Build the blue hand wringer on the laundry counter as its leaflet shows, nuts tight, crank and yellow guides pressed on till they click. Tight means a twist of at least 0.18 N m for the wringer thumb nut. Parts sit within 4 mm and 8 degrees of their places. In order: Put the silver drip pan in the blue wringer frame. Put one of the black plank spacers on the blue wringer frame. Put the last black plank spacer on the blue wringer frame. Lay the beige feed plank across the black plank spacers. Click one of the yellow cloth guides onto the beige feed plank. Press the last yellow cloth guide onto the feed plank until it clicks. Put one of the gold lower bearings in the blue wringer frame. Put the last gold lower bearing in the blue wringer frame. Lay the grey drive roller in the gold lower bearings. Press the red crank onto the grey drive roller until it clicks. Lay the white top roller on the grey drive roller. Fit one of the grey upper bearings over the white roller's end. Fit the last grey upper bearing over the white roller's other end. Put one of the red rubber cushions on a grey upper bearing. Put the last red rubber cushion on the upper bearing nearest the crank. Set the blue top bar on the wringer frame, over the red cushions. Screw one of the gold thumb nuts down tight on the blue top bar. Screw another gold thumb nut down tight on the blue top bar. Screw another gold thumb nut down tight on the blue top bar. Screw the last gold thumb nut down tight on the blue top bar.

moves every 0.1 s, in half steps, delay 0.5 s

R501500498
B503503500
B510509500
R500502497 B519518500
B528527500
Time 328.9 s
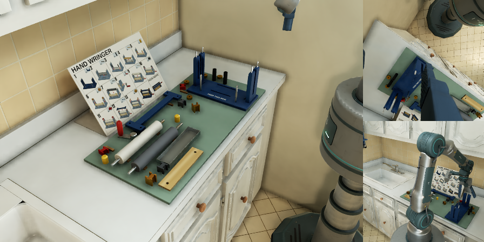C537 R606622567500600499478500403090e663513507

B536534500
B541539500
B545542500
B546544501
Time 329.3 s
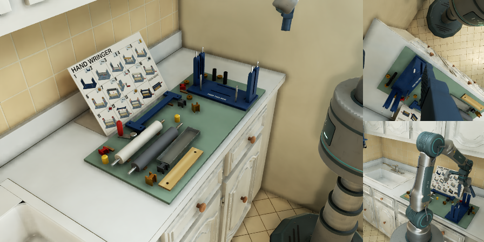C537 R602622565500600499478499403090e658513504

B545543501
B542540500
B537535500
B530528500
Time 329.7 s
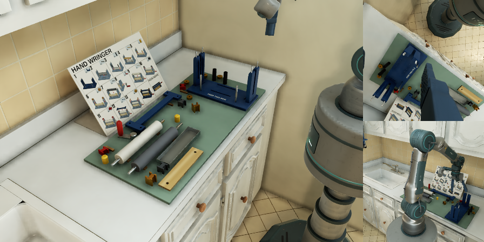C537 R581622553500600499478499403090e638513492

B522520500
B512511500
hold
hold
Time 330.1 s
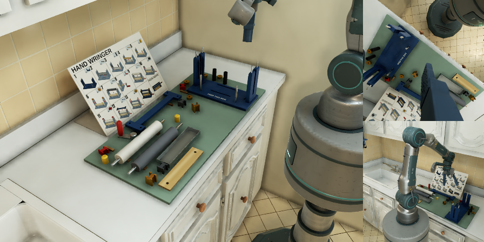C537 R559622539501600499478500403090e617513480

hold
hold
hold
hold
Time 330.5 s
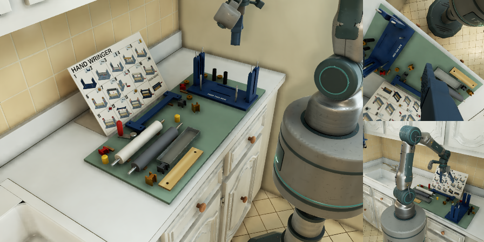C537 R552622535501600500478500403090e610513475

R487524488500520500477
R472552477500540500500
R458574467500556500500
R452584460502568501500
R449590458502572501500
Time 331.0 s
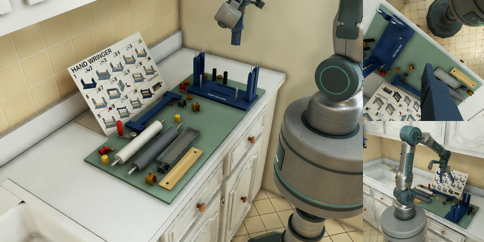C537 R553622536500600499478499403090e610513476

R446592458500572503500
R446592458500574503500
R448592460500574503500
R449592458500572503500
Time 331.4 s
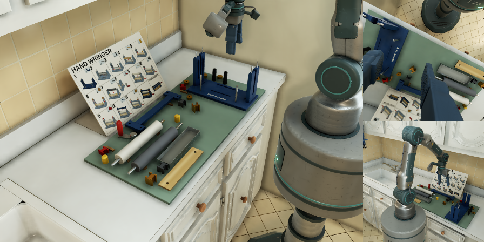C537 R546634531501600499448500415067e601515481

R446590458500572503500
R446590458500574503500
R448590460500572503500
R452590460500570503500
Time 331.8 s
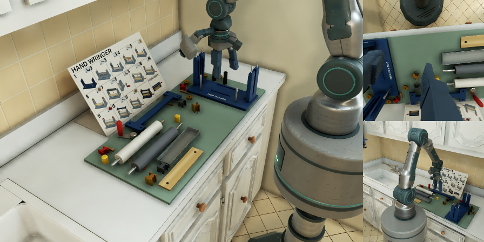C537 R534653522502600500411501455067e585521487

R456584465500566503500
R470566476500550503500
R485546489500532503500
R498524496502516501500
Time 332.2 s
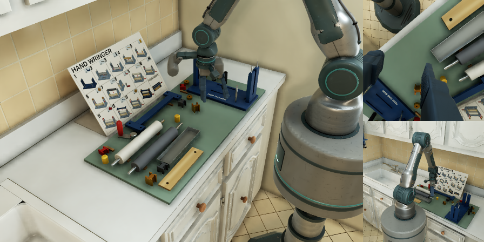C537 R523673513502600499400502508067e566531491

hold
hold
R500500500
R500504500
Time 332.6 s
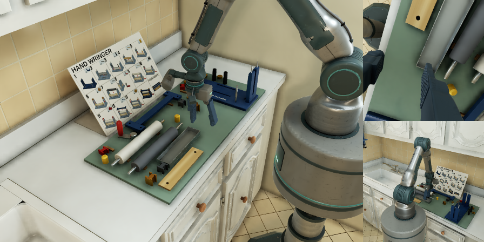C537 R515689507501600500413501548067e554541491

R499520502499500502500
R496538502
R496550502
R496552502
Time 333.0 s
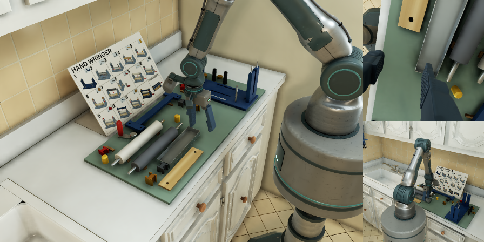C537 R515691507501600500415501552067e553542491

R502538504
R506520509
R515506516
R522502524
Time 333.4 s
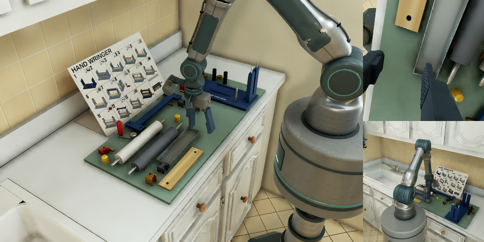C537 R514695507501600500415501552067e551545493

R528500533
R533500539
R538500543
R540500544
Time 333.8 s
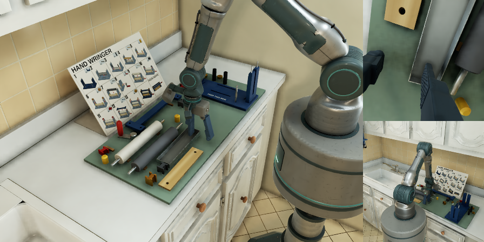C537 R514703509500600500415501552067e546551496

R537500544
R535500543
R531500535
R526498526
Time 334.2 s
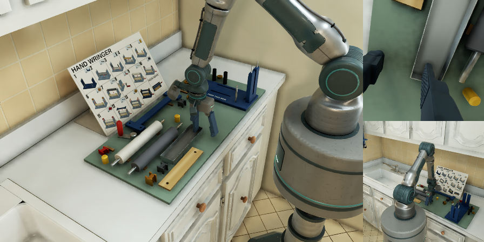C537 R519703515500600499415500552067e549550501

R509482509503502502500
R491464491505502504500
R464454474505504506500
R443460463505504506500
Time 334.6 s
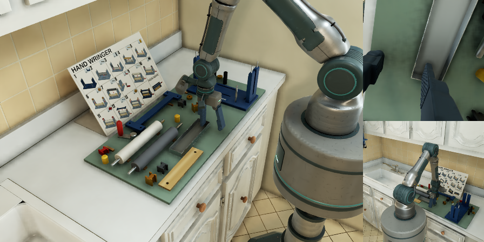C537 R527703526500600499415500552067e555550509

R426472456504506508500
R424484455504506508500
R440490464504504505500
R462494475502502504500
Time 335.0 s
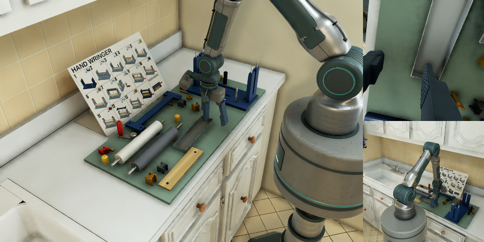C537 R528699528498600501415498553067e557546508

R482498487
hold
hold
R500500500
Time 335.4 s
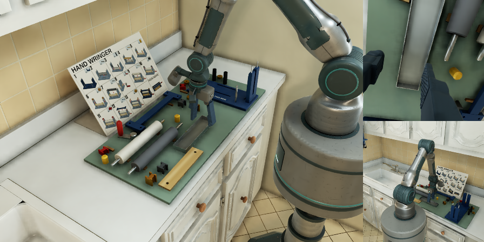C537 R512692518493600505418491557067e554543496

R501504498
R500518493500494500500
R499536487500488500500
R499546487
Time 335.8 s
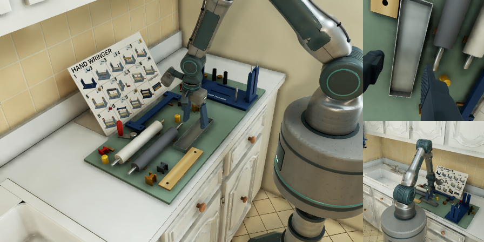C537 R509692516492600506419490557067e553543495

R500546493
R504534495
R504522498
R506512499
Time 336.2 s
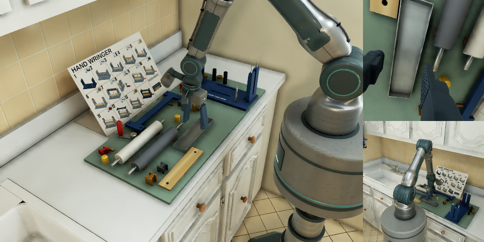C537 R508693515492600506418490556067e552544495

hold
hold
R501500498500500503478
hold
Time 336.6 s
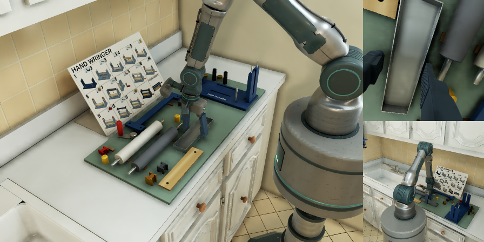C537 R508703514492600505416490553067e546551496

R501500498500500500500
hold
hold
R503500500
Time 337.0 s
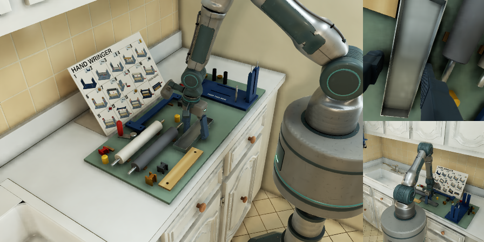C537 R509704514491599505416490553067e546551497

hold
hold
hold
R501470498500498500500
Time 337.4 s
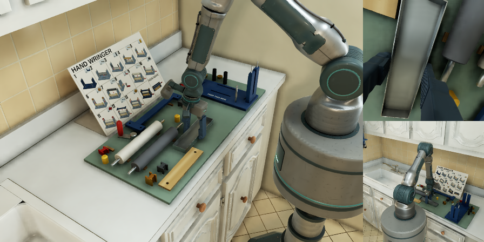C537 R508704513491599505416489553055e546551496

R502438501500492500500
R509414511500474500500
R517408525500456500500
R529416548500448500500
R541434569501446498500
R549450583500444497500
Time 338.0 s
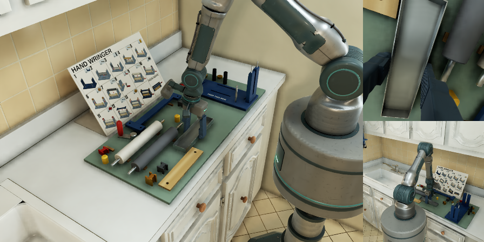C537 R508699514491599505415489552055e550547495

R551460586500444500500
R553464590500446500500
R554464589501446498500
R554464589501446498500
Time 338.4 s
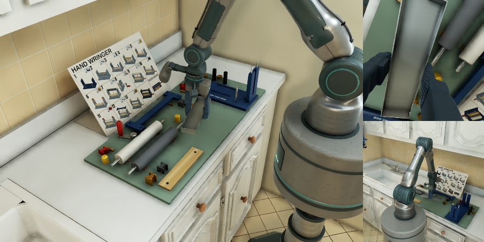C537 R512683519489599503404489527055e561537496

R554464589501446498500
R554464589501444498500
R554464589501444498500
R554470589501446498500
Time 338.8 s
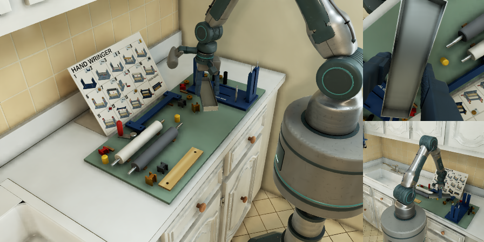C537 R522673538489599497402488486055e572533504

R554484589501448498500
R548520580501460498500
R540556564501474498500
R526588539503486500500
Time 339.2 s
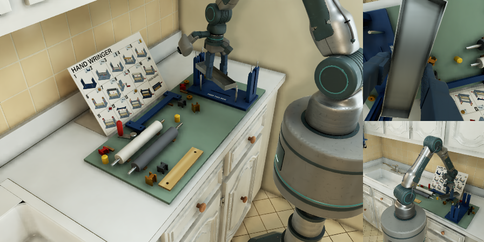C537 R534664559491599493419488443055e583533514

R513604517
R504608501
R501600496
R501576496
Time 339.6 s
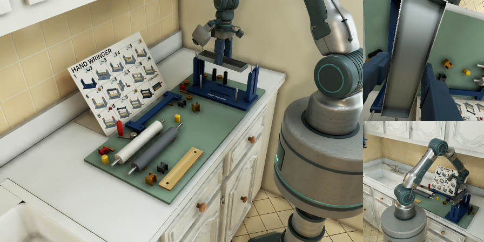C537 R545664578494599490442488420055e585539525

R501550496
R501524496
hold
hold
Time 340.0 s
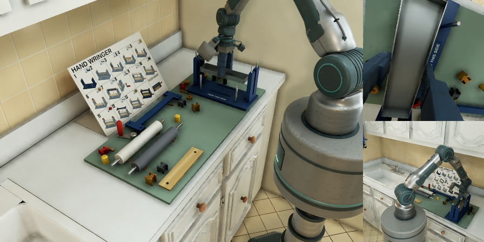C537 R547686582495599490445488417055e581552535

hold
hold
hold
R502500497
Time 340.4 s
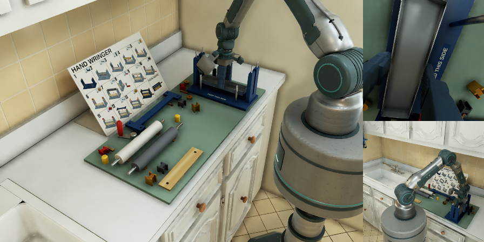C537 R547695582494599490445489417055e579556538

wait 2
R502498497
hold
R502500497501500498500
R505510496506502492500
R505520496511502485500
R502520497508500489500
R501512498504500495500
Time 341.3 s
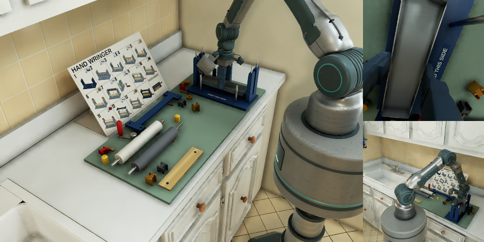C537 R547695581494599490445489417055e579556538

R500506497
R495502496499500502500
R495502496496500505500
R498504499494500508500
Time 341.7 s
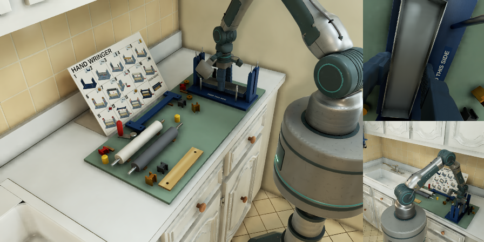C537 R548698581502600495444497417055e576557537

R500504500493500510500
R500504500494500508500
R500504500
hold
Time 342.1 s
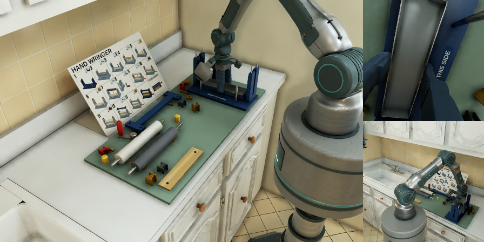C537 R548699581501600495444496417055e575558537

R500500500500500500500
hold
hold
R501500498
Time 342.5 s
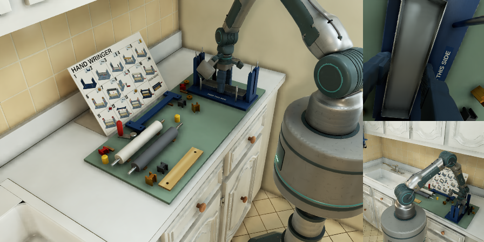C537 R548700581495599490444489418055e578559540

hold
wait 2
R501500498500500500510
R501500498500500500508
hold
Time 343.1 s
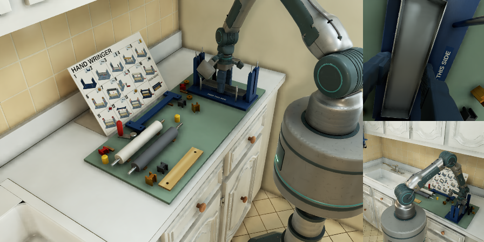C537 R548700581495599490444489418055e578559540

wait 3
R502498497
R501482498
R500464500
R506454522503500500500
R514454552505500496500
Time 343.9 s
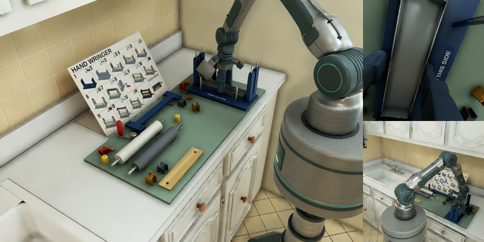C537 R548700581495599490444489418063e578559540

R520456574508500496500
R521456580509498494465
R521462573508498496500
R518470560507498498500
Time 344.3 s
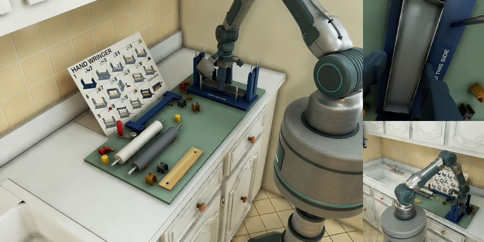C537 R547695582495599490445489418063e580555538

R514490542505498496500
R510510524505500496500
R505514511
hold
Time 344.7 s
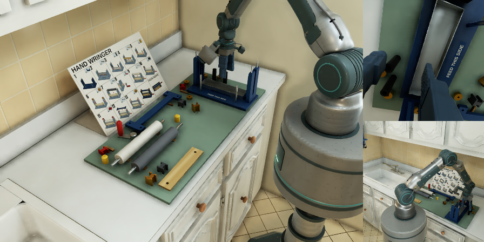C537 R551686595498600495445494417063e583555539

R501500498
hold
hold
R501514498
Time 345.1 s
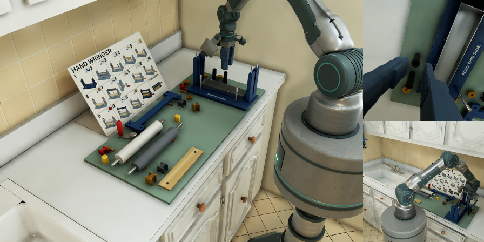C537 R554684606500600499445499416028e584558542

R502530497502498501500
R502542497
R501542498
R503536500
R503524502
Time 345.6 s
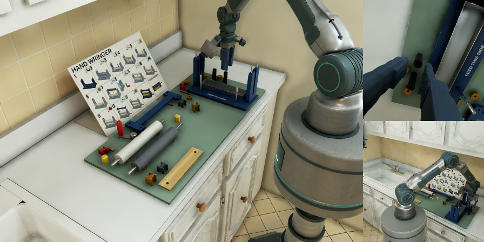C537 R554685606500600499445499416028e584559542

R503512500
hold
hold
R501498498500500500480
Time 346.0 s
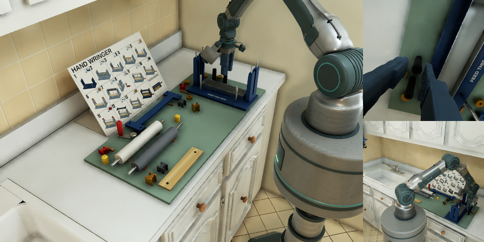C537 R554694606500600499446499416028e583564545

hold
hold
hold
hold
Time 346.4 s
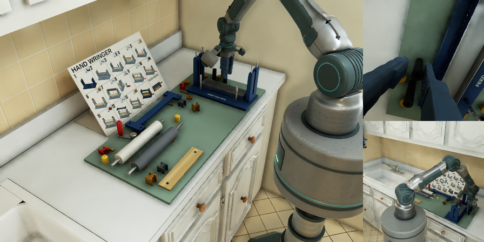C537 R554696607500600500446500416028e583565546

hold
R499476494
R491450491500502500500
R470438476500504500500
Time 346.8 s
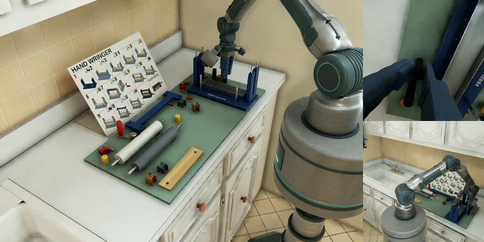C537 R554696607500600500446500416018e583565546

R446442458498504499500
R432442451500506500500
R428442450500506500500
R428442450499506502500
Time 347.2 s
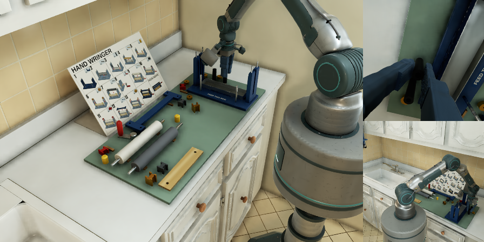C537 R554691606500600500445500416018e583561544

R430444449499508502500
R439450455
R448464462499504502500
R464488474499504502500
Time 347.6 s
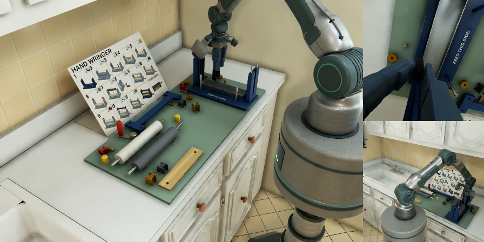C537 R540678597500600500442500419018e578553535

R479506482
R490510490
hold
hold
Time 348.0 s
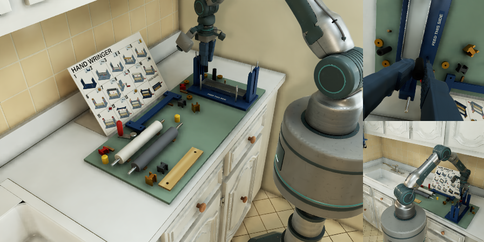C537 R526668588500600500439500421018e573548527

hold
R504508498
R504518498502500501500
R503520500
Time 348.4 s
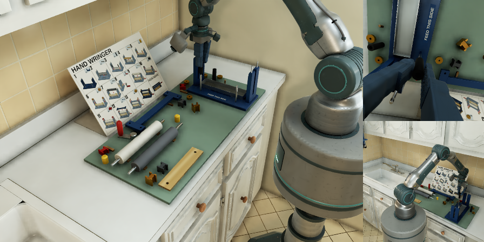C537 R523669586500600500438499422018e571549526

R501518498
R502528497
R502540497
R502550497
R501554498
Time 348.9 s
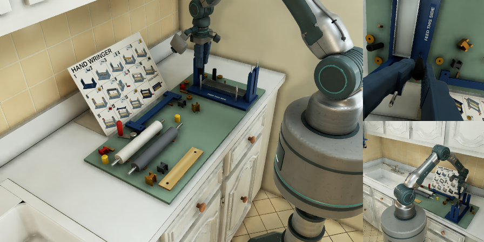C537 R523671586499600500438499422018e571550527

R502558497
R501554498
R501540498
R502528497
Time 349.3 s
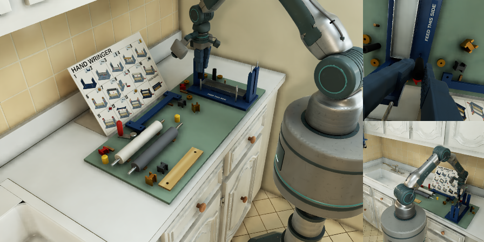C537 R523678586499600500438500422018e569554529

R502512497
hold
hold
R501502498500500500510
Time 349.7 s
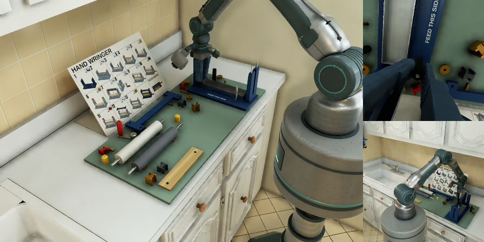C537 R523690586499600500438499422018e566560533

R501502498500500500508
hold
hold
R501484496
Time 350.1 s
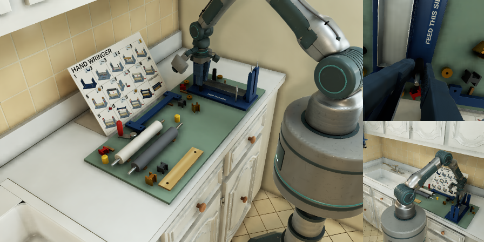C537 R524692586499600500438500422018e566561533

R499458494
R499428494502500501503
R501404498
R510398510500498500500
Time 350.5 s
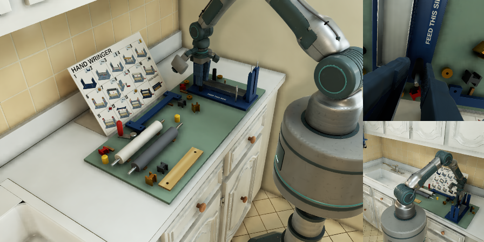C537 R523693586499600500438500422026e566561533

R523406529498492499500
R538440550498474499500
R552484568498448499500
R562524578500430497500
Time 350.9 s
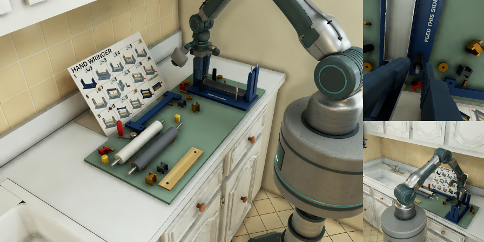C537 R523682585499600501438500422026e568556530

R563542580501424498500
R555554570501426498500
R546566559501430498500
R531566540501442498500
